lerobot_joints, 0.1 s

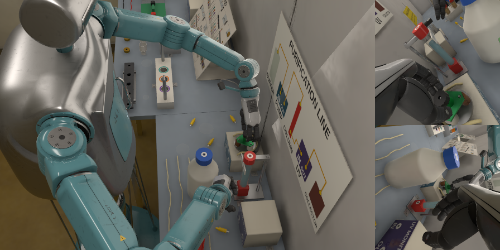R joints 78 64 -106 117 63 -24 -31, 427 -201 179, 47 -4 -88, 8 100 0, 35, tips 15 22 124, 21 72 125, 4 71 125. L joints 64 22 -74 63 93 -56 -51, 526 70 145, 0 0 -100, -18 98 0, 34, tips 15 -22 124, 21 -72 125, 3 -71 125. Torso joints 474. Base. Camera 252 -710 1146, 6 64 -77, 100 -8 1
{"right_j1.pos": 78.4, "right_j2.pos": 64.2, "right_j3.pos": -106.0, "right_j4.pos": 117.3, "right_j5.pos": 62.6, "right_j6.pos": -23.5, "right_j7.pos": -30.9, "right_grip.pos": 36, "right_thumb_x.pos": 15.2, "right_thumb_y.pos": 21.7, "right_thumb_z.pos": 124.1, "right_index_x.pos": 21.1, "right_index_y.pos": 72.0, "right_index_z.pos": 125.1, "right_middle_x.pos": 4.2, "right_middle_y.pos": 71.4, "right_middle_z.pos": 125.3, "left_j1.pos": 64.0, "left_j2.pos": 22.1, "left_j3.pos": -73.8, "left_j4.pos": 63.2, "left_j5.pos": 93.0, "left_j6.pos": -56.2, "left_j7.pos": -50.8, "left_grip.pos": 36, "left_thumb_x.pos": 15.0, "left_thumb_y.pos": -22.2, "left_thumb_z.pos": 124.0, "left_index_x.pos": 21.4, "left_index_y.pos": -71.8, "left_index_z.pos": 125.4, "left_middle_x.pos": 3.5, "left_middle_y.pos": -71.4, "left_middle_z.pos": 125.0, "t1.pos": 473.7, "forward.pos": 0.0, "left.pos": 0.0, "turn_left.pos": 0.0}

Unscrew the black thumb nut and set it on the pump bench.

{"right_j1.pos": 78.4, "right_j2.pos": 64.2, "right_j3.pos": -106.0, "right_j4.pos": 117.4, "right_j5.pos": 62.5, "right_j6.pos": -23.6, "right_j7.pos": -30.7, "right_grip.pos": 36, "right_thumb_x.pos": 15.3, "right_thumb_y.pos": 21.0, "right_thumb_z.pos": 124.3, "right_index_x.pos": 21.0, "right_index_y.pos": 71.1, "right_index_z.pos": 125.4, "right_middle_x.pos": 4.2, "right_middle_y.pos": 71.6, "right_middle_z.pos": 125.4, "left_j1.pos": 64.1, "left_j2.pos": 22.0, "left_j3.pos": -73.9, "left_j4.pos": 63.3, "left_j5.pos": 92.8, "left_j6.pos": -56.1, "left_j7.pos": -50.5, "left_grip.pos": 34, "left_thumb_x.pos": 15.0, "left_thumb_y.pos": -24.1, "left_thumb_z.pos": 124.0, "left_index_x.pos": 21.4, "left_index_y.pos": -68.8, "left_index_z.pos": 125.4, "left_middle_x.pos": 4.5, "left_middle_y.pos": -68.4, "left_middle_z.pos": 125.0, "t1.pos": 473.7, "forward.pos": 0.0, "left.pos": 0.0, "turn_left.pos": 0.0}
